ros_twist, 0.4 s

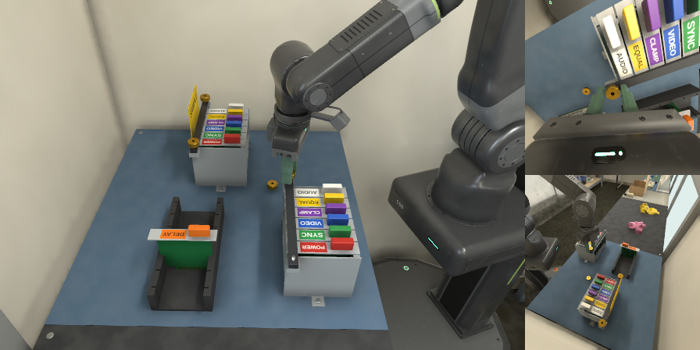R 464 -91 144, 0 -1 -100, 59 80 -1, 30. Camera 713 471 650, -25 -72 -64, -95 32 1

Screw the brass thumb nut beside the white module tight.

twist: {linear: {x: 0.002, y: -0.001, z: -0.004}, angular: {x: 0.00, y: 0.00, z: 0.00}}
gripper: {position: 0.018}
